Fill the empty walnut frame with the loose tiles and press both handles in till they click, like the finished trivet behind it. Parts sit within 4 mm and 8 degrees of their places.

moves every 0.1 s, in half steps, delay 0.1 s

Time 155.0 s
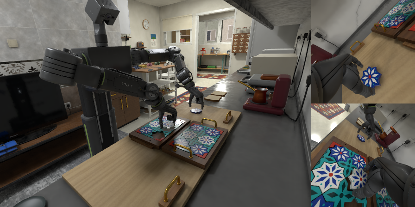C520 R510584412501600500587499549035t513506604i513570605m505537558r491534552l482534547e431512364 L556586466501600499423501564043t513499604i512423605m505463562r492466555l482468550e530515552

hold
hold
hold
R496500499 L495500497
hold
L495500497
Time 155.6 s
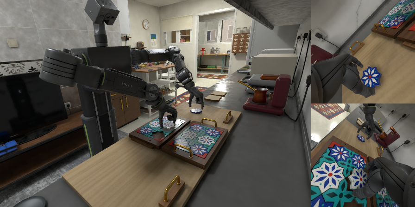C520 R510584412501600500587499549035t513506604i513570605m505537558r491534552l482534547e431512364 L556586466501600499423502564043t513499604i512423605m505463562r492466555l482468550e530515552

R496502499
hold
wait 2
R497504503 L496508499
R497506503499498498500 L496516499
R497508503 L496522499
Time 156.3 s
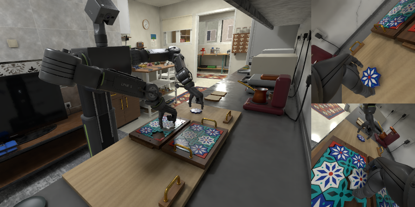C520 R510584411501600500587499549035t513506604i513570605m505537558r491534552l482534547e431512364 L555586466501600499423502564043t513499604i512423605m505463562r492466555l482468550e530515552

R497508503 L498522499
R496508501 L498520501
L498518501
R498504501
hold
